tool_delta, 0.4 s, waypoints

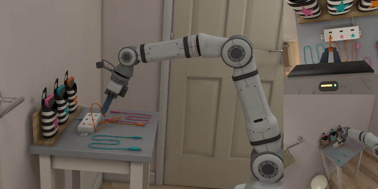R -122 465 1361, -40 92 4, 11 1 99, 15. Base. Camera 1409, 1 28 96, 100 -3 0

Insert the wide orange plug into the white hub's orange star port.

R544500519501541498485 B500500500
